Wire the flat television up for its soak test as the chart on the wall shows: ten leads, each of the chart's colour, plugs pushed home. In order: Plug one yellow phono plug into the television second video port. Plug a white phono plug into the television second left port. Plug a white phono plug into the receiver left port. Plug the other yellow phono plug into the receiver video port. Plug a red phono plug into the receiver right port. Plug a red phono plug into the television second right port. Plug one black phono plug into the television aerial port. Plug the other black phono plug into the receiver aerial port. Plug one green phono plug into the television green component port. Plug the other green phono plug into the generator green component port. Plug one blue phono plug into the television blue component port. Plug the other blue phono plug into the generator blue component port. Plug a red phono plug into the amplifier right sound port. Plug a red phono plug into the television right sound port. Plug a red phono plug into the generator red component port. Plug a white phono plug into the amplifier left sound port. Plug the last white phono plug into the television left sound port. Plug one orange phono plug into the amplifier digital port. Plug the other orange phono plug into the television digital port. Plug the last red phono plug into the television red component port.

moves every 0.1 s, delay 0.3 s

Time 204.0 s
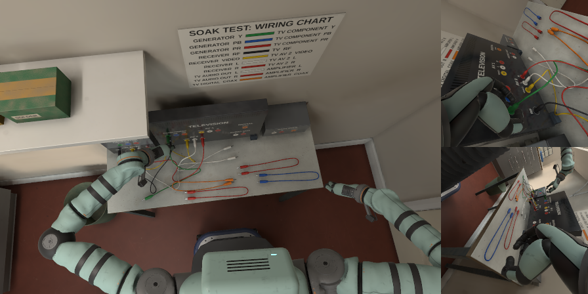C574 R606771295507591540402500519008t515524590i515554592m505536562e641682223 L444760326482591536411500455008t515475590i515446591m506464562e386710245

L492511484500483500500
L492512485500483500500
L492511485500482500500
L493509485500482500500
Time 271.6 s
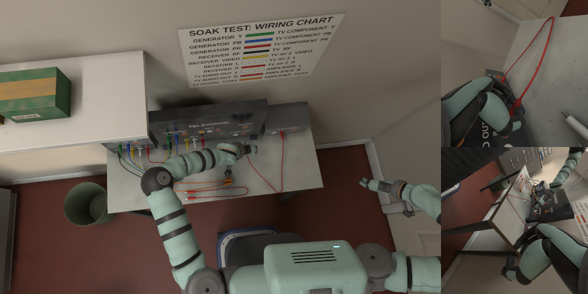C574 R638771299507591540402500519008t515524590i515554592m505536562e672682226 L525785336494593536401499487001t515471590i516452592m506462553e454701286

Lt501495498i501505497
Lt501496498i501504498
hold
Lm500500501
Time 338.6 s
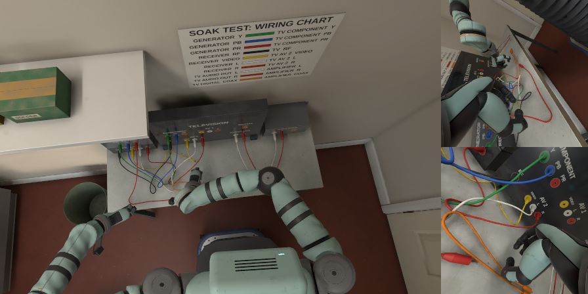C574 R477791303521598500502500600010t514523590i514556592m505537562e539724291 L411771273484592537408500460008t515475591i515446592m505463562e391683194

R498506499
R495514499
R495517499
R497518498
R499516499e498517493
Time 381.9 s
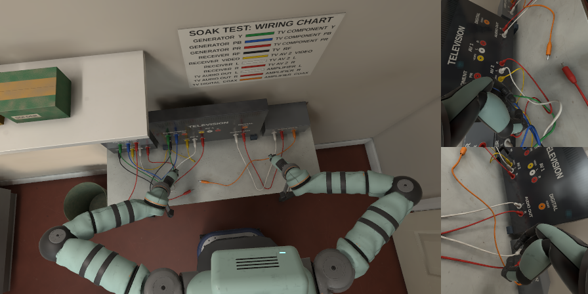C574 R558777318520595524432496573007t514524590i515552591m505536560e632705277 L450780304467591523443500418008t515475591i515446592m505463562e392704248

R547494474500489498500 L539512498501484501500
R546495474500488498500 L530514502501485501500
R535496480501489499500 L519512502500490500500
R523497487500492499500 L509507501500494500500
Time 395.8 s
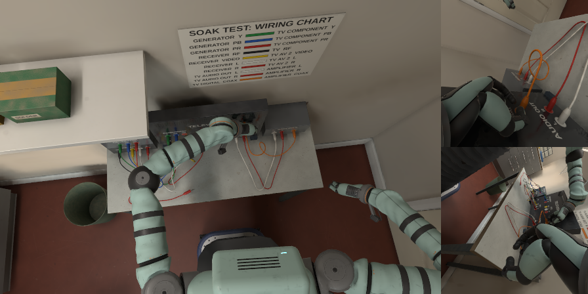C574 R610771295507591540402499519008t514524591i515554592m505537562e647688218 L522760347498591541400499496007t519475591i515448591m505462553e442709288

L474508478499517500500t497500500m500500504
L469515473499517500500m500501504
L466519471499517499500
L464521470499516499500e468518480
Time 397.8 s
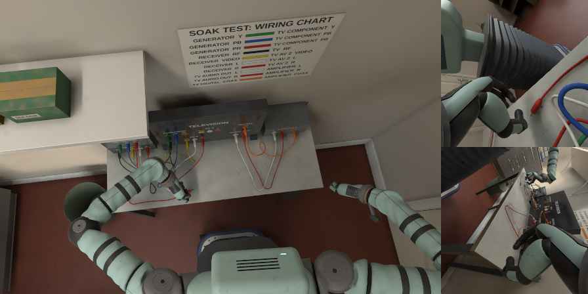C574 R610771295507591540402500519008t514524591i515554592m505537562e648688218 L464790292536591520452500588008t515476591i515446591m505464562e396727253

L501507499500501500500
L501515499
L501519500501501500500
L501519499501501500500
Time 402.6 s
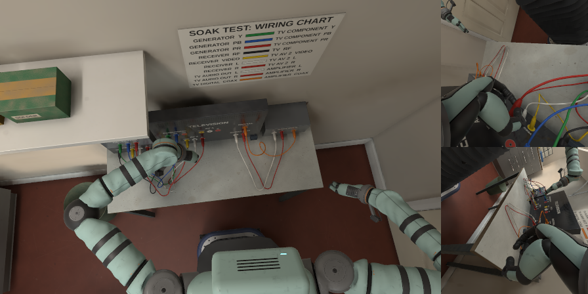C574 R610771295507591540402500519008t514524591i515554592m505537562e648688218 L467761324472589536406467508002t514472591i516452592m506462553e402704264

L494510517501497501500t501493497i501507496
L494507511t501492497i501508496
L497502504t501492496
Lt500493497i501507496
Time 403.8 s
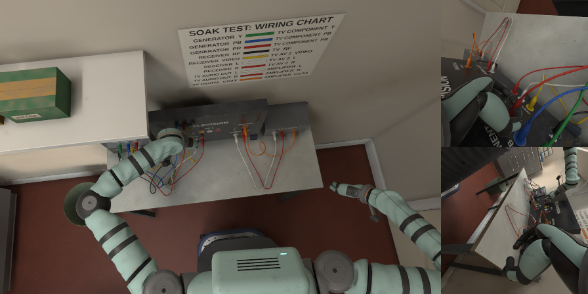C574 R610771295507591540402499519008t514524591i515554592m505537562e648688218 L464766336462586533408463491002t514472591i516452591m506463553e409707270

L499498504
L499499502
hold
Lt500495498
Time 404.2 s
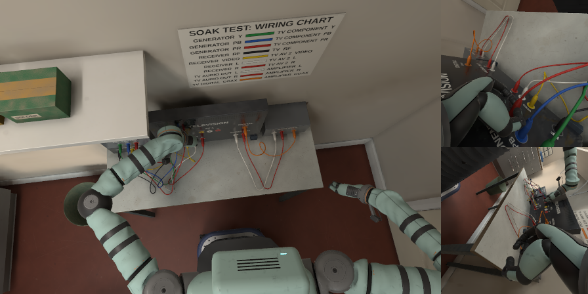C574 R610771295507591540402500519008t514524591i515554592m505537562e648688218 L464766338462586533408462491002t514472591i516452591m506463554e410707271

Li501506497
Lt500493497i501507496
L500498501t501487493i502512492
L500497502t503480488i504518487
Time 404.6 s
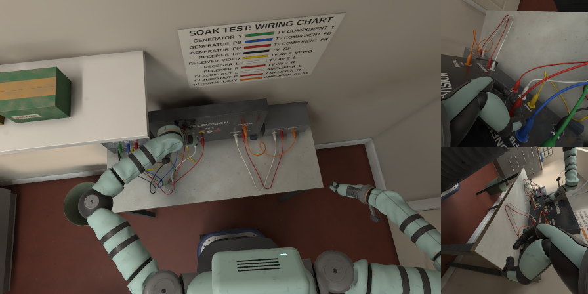C574 R610771295507591540402499519008t514524591i515554592m505537562e648688218 L464766338462586533408463491002t515472590i516452591m506463554e410707272

L499497503t503479487i504519485
L498498503501501500500t502478487i504520485m500500499
L498498503t502479487
L498498502500501500500
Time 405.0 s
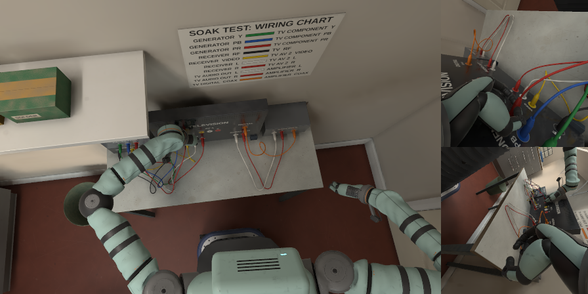C574 R610771295507591540402499519008t514524591i515554592m505537562e648688218 L464766339462586533408463491001t516471590i516452591m506463554e410707272

L498497502500501500500i505520484
L498498503501501500500
L497498505501501500500
L497498506501501500500
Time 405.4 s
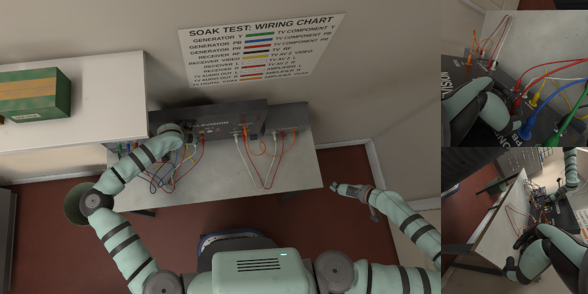C574 R610771295507591540402499519008t514524591i515554592m505537562e648688218 L464766339462586534408462493001t515470590i516452592m506463553e411708272

L497498507501501500500
L497497507
L497497507500501500500
L497497507
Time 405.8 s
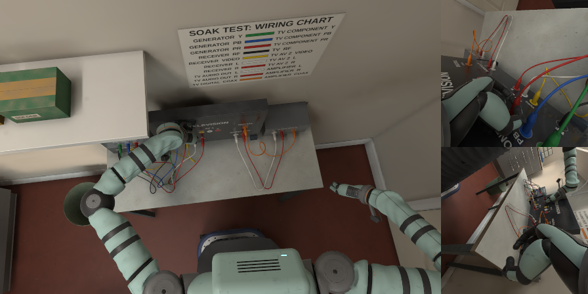C574 R610771295507591540402499519008t514524591i515554592m505537562e648688218 L464766340463586536408462495000t517470590i515452592m506463553e411708272

L497497506501500500500
L497497506
hold
hold
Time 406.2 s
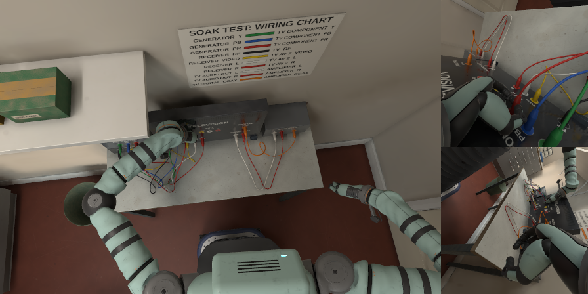C574 R610771295507591540402499519008t514524591i515554592m505537562e648688219 L464766342464586536407462496000t518469589i515451592m506463553e412709273

L497497502t500482489i504519487
L498497500t500491496i502509495
L498497500t500501500i500501500
L499496500t500501500i500499500
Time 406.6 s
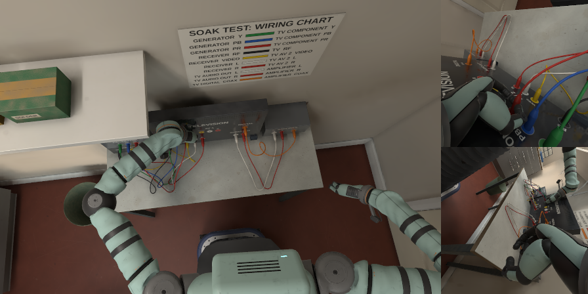C574 R610771295507591540402499519008t514524591i515554592m505537562e648688219 L464766342464586537408462496000t518469589i515451592m506463553e412709273

L502490498t499502500i499499500
L504484493t499500500i500501499
L502483481500499498500t500502500i500499499e491486491
L496487470501497496500t498508500i499493499m500501504
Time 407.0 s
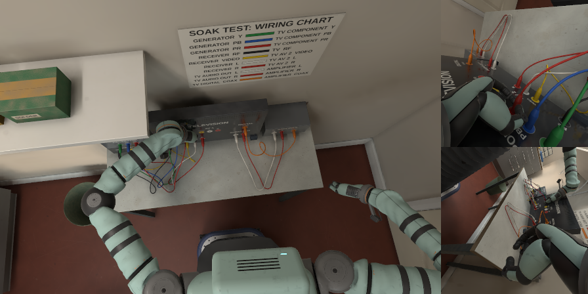C574 R610771295507591540402500519008t514524591i515554592m505537562e648688219 L464765342463586537408462496002t519471590i515449593m506463553e411708273

L483495464502495494500t496514501i498487500m500502506
L472502463502493493500t496517502i498483500m500501508
L467506462501493493500t495512501
L466507462501494494500t497507500m500499504
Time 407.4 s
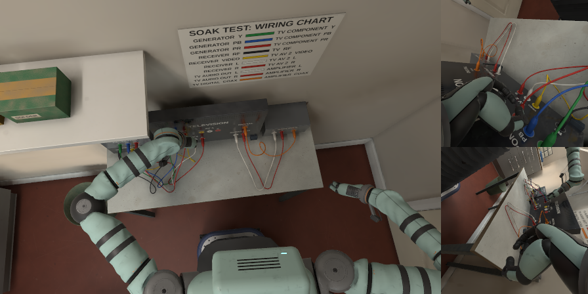C574 R610771295507591540402499519008t514524591i515554592m505537562e647688218 L463759333466586537406466492007t517475590i515447591m506463554e407703268

L466507462501495495500
L466507461501496495500t500501500
L466507461501496495500
L466507461500496495500
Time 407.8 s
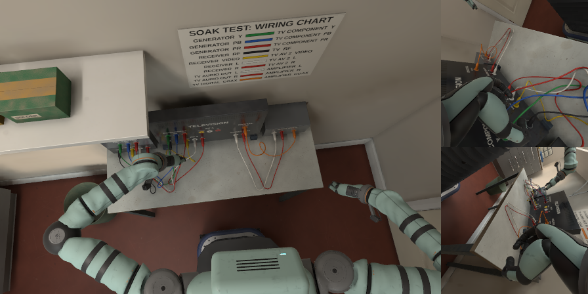C574 R610771295507591540402499519008t514524591i515554592m505537562e648688218 L449762317470588537405476482028t512489591i513432592m506464561e392702249

L466507462500496496500
L467507462501495496500
L467506462501495495500
L467506463501495494500
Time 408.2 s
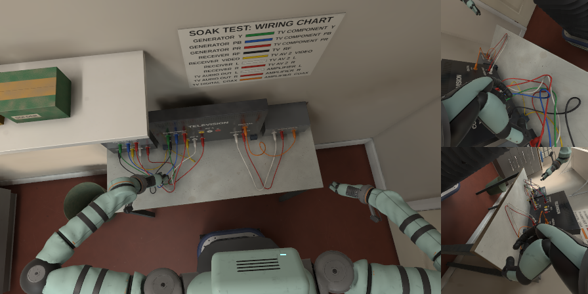C574 R610771295507591540402499519008t514524591i515554592m505537562e648688218 L434765300475590537404483476029t513489591i513431592m506463562e386696226

L469506464501494494500
L471505467502494494500e509492467
L477504474502495495500
L483503481501496496500
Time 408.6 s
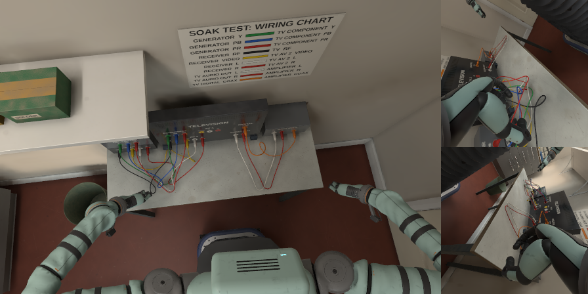C574 R610771295507591540402499519008t514524591i515554592m505537562e648688219 L420769283479591537406492468029t513489591i513431592m506463562e388686206

L490501489500498497500
hold
L500499499500500500500
hold
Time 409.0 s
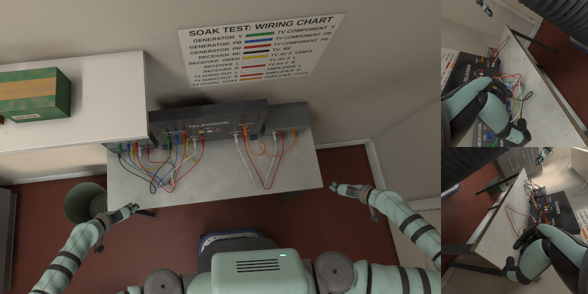C574 R610771295507591540402500519008t514524591i515554592m505537562e648688219 L411771273483591538408500460029t513489591i513431592m506463562e391684194

hold
hold
hold
hold
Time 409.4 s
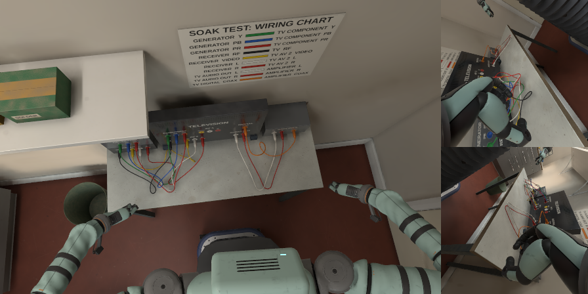C574 R610771295507591540402500519008t514524591i515554592m505537562e648688219 L411771273484591538408500460029t513489591i513431592m506463562e391684193

hold
hold
hold
hold
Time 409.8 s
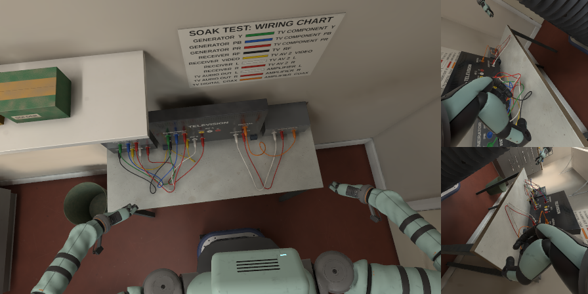C574 R610771295507591540402500519008t514524591i515554592m505537562e648688219 L411771273484591538408500460029t513489591i513431592m506463562e391684193

hold
hold
hold
hold
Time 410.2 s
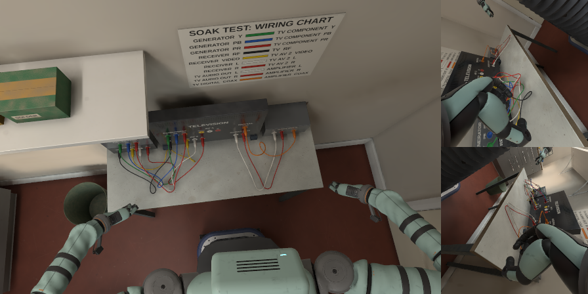C574 R610771295507591540402500519008t514524591i515554592m505537562e648688219 L411771273484591537408500460029t513489591i513431592m506463562e391684193

done
